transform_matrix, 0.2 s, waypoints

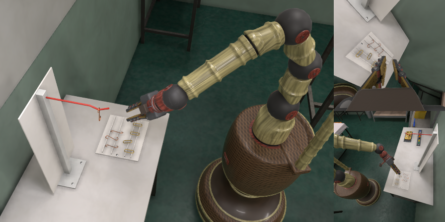R 651 -45 175, 45 -46 -76, 25 -76 60, 21. Base. Camera 737 744 1138, -18 -62 -76, -98 20 6
matrix: 0.854 0.253 0.454 0.651 0.467 -0.757 -0.457 -0.045 0.228 0.603 -0.765 0.175; gripper: 0.021
base: 0.000 0.000 0.000

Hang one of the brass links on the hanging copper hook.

matrix: 0.894 0.135 0.427 0.645 0.326 -0.849 -0.416 -0.063 0.306 0.511 -0.803 0.154
